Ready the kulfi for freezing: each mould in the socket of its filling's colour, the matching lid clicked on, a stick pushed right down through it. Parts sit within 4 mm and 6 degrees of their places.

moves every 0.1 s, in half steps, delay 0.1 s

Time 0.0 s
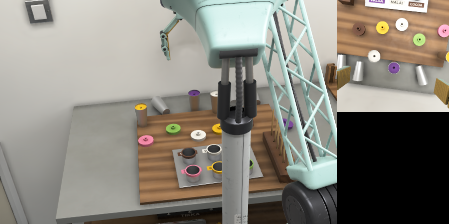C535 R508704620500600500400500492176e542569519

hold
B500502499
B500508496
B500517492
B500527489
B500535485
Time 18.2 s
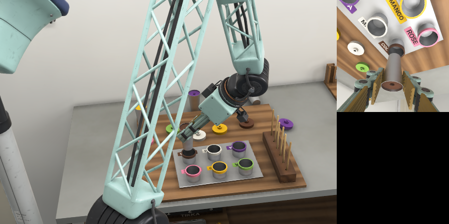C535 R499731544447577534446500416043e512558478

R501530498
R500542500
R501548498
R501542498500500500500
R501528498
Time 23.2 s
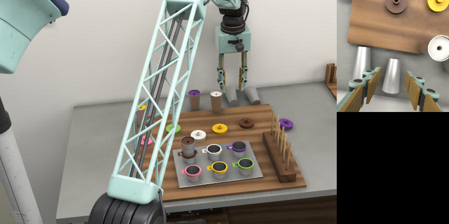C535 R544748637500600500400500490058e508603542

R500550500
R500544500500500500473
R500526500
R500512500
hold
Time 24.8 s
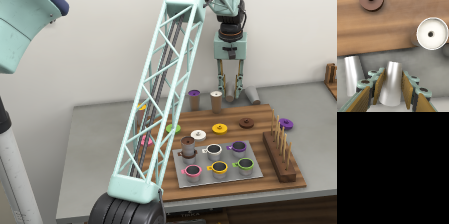C535 R542754637500600500402500521038e508605544

R492498501500538500500
R492500501500538500500
R490500500500538500500
R490500500500538500500
R490500500500538500500
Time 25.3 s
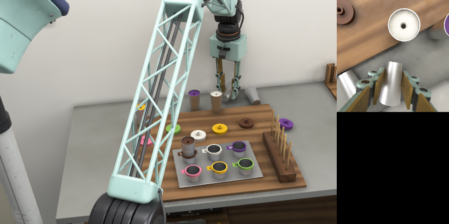C535 R540754637500600500416500554038e506605544

R492502501500538503500
R492502501500538503500
R492502501500538500500
R490502500500538500500
R490502500500538500500
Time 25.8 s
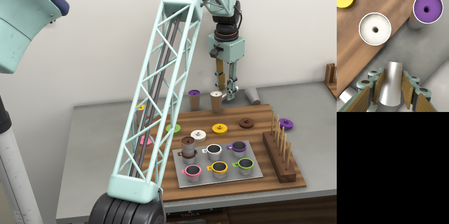C535 R538755637499600500440500580038e506605544

R492500501500538500500
R492500501500538500500
R492502501500538500500
R492502501500538500500
R492502501500538500500
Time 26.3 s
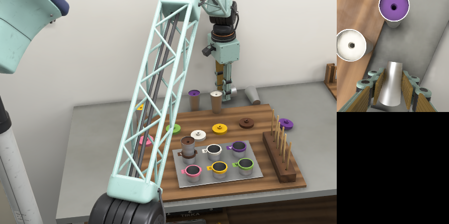C535 R535755637500600500471500596038e504605545

R493502500500538500500
R493502500500538500500
R492502501500536500500
R492502501500530500500
R494502501500522500500
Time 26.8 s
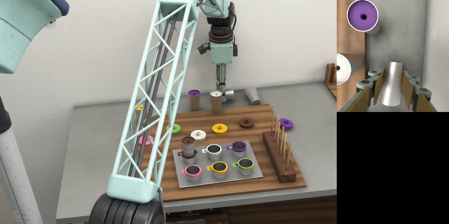C535 R533756638500600500506500600038e503605545

R498508499500512500500
R498514499
R500516500
R500510500
R500504500
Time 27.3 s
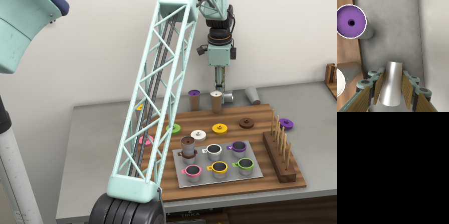C535 R532759638500600500516500599038e503606546

hold
R500500500
hold
R500500500500502500520
hold
hold
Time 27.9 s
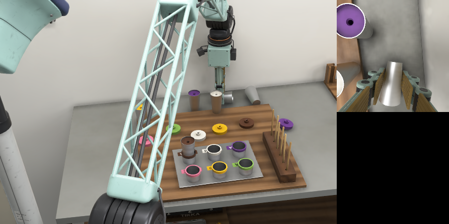C535 R532759638500600500517500599038e503606546

hold
hold
hold
R500498500
R506480499501500506500
R511462498502500511506
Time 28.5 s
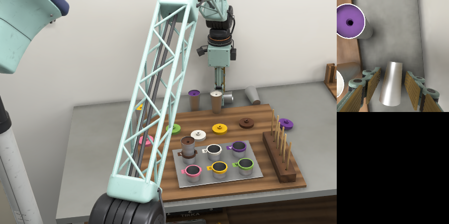C535 R532759638500600500517500599058e503606546

R524460495503500522500
R529474494505500531500
R536486494507498538500
R536486494508498540500
R536488494508500540500
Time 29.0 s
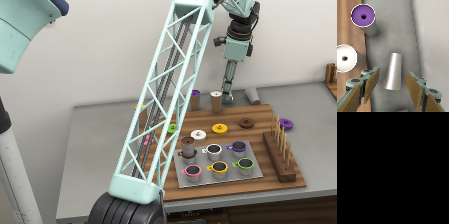C535 R539751637478597504516500599064e514606542

R536490494508500540500
R536492494508500540500
R538492496508500540500
R536492494508500540500
R538492493508500540500
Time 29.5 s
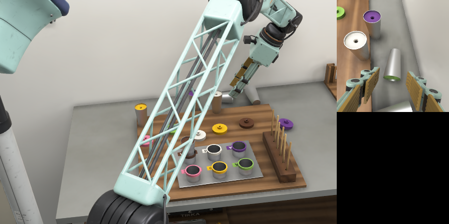C535 R548748635447584509516500599064e535619540

R535494493506500539500
R532494494507500538500
R528496496506500532500
R524496495504500525500
R510498497504500515500
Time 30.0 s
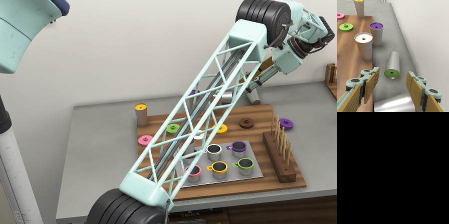C535 R557746634425565512516500599064e553638540

hold
R498500499500502503500
hold
hold
R483516503
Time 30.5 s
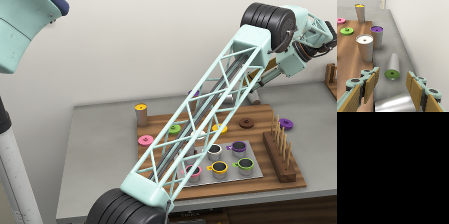C535 R557746634422562513517500599064e557642539

R462532504
R446544510500502500500
R443544510
R448540509
R457534508498500499472
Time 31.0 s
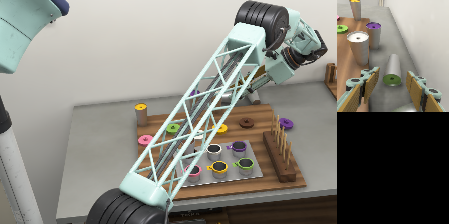C535 R546755635422561514517500598064e553642542

R475520504
R489510502
hold
hold
hold
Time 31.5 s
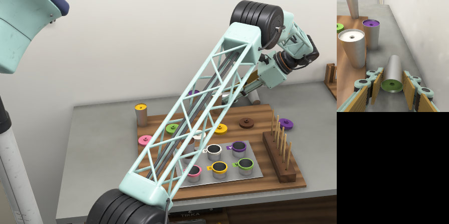C535 R541759636422562514518500598044e550642544

hold
R500500500500500500492
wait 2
R500472500
R498440499
R500408493501500496500
R501398486500500493500
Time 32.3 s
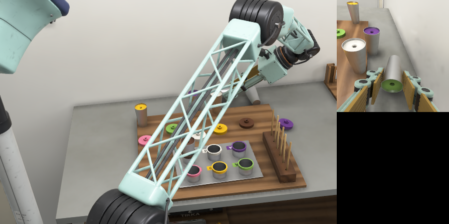C535 R541751636423562514518500598043e549638543

R499396467497498488500
R500406453493500482500
R500428436491500476500
R500448426490500470500
R499468417489500465500
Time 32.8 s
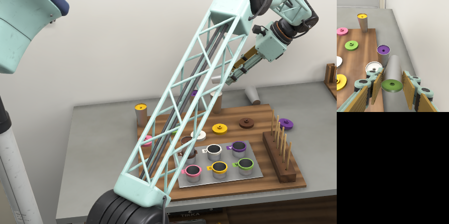C535 R542728624433573514520500598043e540611531

R499480413487500463500
R501490411487500461500
R502494410487500461500
R500492408485500459500
R500492408484500461500
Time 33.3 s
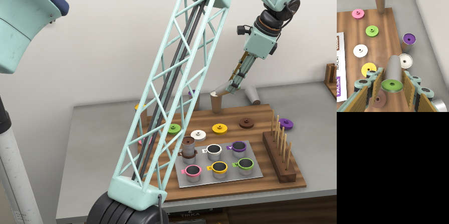C535 R541725601460591509522500597043e524583514

R499494410484500461500
R500494408486502462500
R500494408487502461500
R500492408487502461500
R499494410486502462500
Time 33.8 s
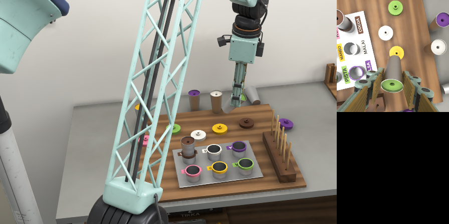C535 R542723578493600501525500597043e505565498

R499494410486502462500
R499494410486502462500
R499494410486504462500
R500498408486504462500
R501504404486504462500
